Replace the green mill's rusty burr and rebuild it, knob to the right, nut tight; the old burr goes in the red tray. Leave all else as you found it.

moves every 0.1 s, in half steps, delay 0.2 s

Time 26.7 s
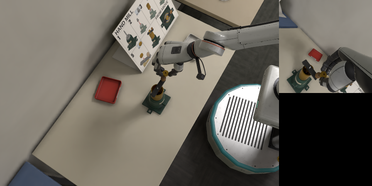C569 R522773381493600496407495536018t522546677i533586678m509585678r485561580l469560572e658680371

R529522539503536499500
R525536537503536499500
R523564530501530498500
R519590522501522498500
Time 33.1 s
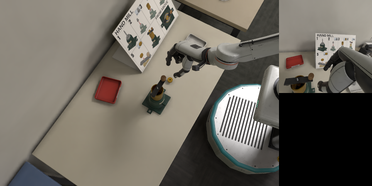C569 R527776385460590482457499590027t521530676i522595678m509562605r486557594l470556584e666679370

R501496488486516513500t500504500r500500501l500500501
R501498488488516514500t500502500i500499500
R501500488488514514500t500503500i499500500
R500500490486514513500
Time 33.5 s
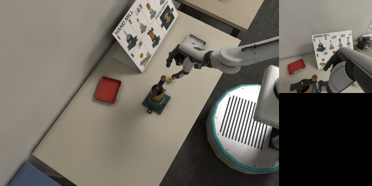C569 R526775382449583479468504595022t521535676i522596678m509562606r486557594l470556585e668678370

R500500490488514511500
R501500491492510509500
R501500496494506505500
hold
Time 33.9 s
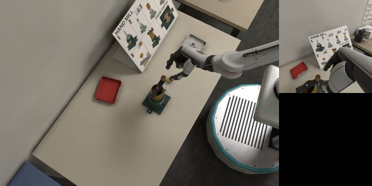C569 R525774379440577478477510597020t522537677i521596678m509562606r486557594l469556585e668678370

R502498501500500500500
hold
hold
R496508499500498500500
R488516499
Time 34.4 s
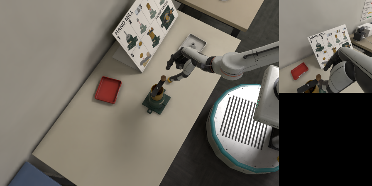C569 R525774379439576478478511597020t522537677i521596678m509562606r486557594l469556585e668678370

R484520499
R485518497500498500500
R485520497
R485518497499498502500
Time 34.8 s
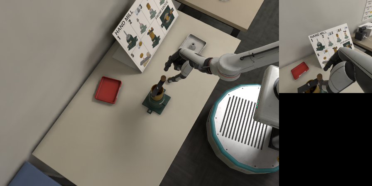C569 R522778379439576477477511597020t522537677i521596678m509562606r486557594l469556585e663679369

R485518497
R488514499
R493508500500498500500
hold
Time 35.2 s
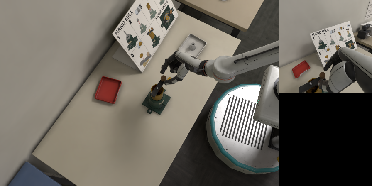C569 R519783378439576476475511596020t522537677i521596678m509562606r486557594l469556585e658680369

hold
hold
Rt499505500i500494500
hold
Rt500505500i500493500
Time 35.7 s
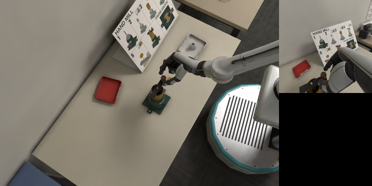C569 R518783378440576475475511596019t521538677i521595678m509561606r486557594l469556585e657680369

Rt501504500i501493500
Rt501504500i501493500
Rt500501500i501493500
Rt500499500
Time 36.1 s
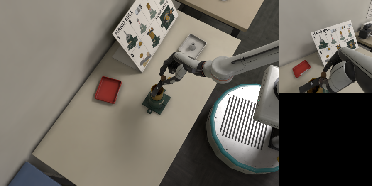C569 R518783378440576475475511596010t521542677i522587679m509562606r486557594l469556585e657680369

Rt500509498i501490497m500500498r500500498l501500498
Rt502520494i503482493m500499495r500500496l501501496
Rt503529491i505475490r500500496
Rm500500495r500500496l501501496
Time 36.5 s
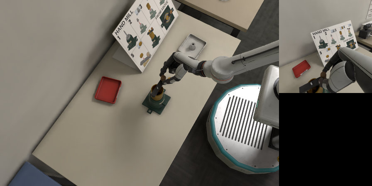C569 R518783378440576475475511596007t521543677i522583678m509562604r486557592l470556583e657680369

Ri504475490m500500495r500500496l501501496
Rr500500496
Rm500500496r500501496l500501497
Rm500500496r500501496l500501497
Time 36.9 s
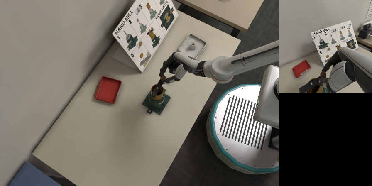C569 R518783378440576476475511596006t522545677i525583678m509561598r486557588l470557579e657680369

R503496499503500499500
R502490497508502496500m500500496r500501496l500501497
R500486493513502492500
R498484492517502490500t503527491m500501497r499501497l500501497
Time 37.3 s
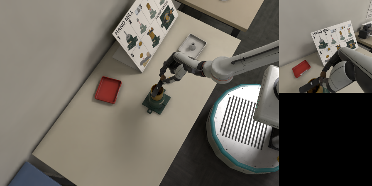C569 R518783378440577477475509596006t522545677i524583678m509561594r486558584l470558575e657680369

R500480493513500492500
R502472497m500502498r499502498
R503466502
R503464502
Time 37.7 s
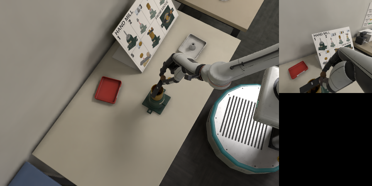C569 R518779377445582486477501597007t522545677i524583678m509563590r486559580l469559572e656680368

R498462496
R490458486
R470466462499500502500t506527491r500501500
R445482435498502503500
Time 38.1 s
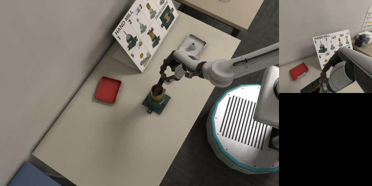C569 R517772376445582485476501597007t520545676i524583678m509564590r485560580l469559572e658680368

R427496416496502502500
R419500406496500502500
R416498400495500504500
R417502402t507527491
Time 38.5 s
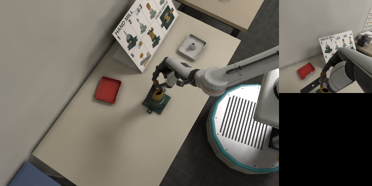C569 R502769358444582485478503597007t520545676i524583678m509564589r486561580l469559572e644684362

R422512405495500504500
R428530411
R434552420495498507500
R440576432495498507500
